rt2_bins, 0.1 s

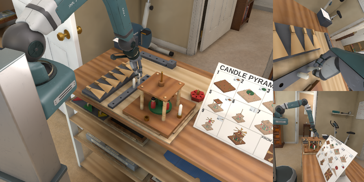R 578 -140 77, -14 -27 -95, 97 16 -19, 6, tips 15 35 124, 24 56 125, 6 57 125. Base. Camera -418 -545 843, 72 30 -63, 38 -92 -1

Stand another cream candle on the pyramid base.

0 127 127 137 128 128 128 255 128 128 128 128 128 128 128 128 128 128 128 128
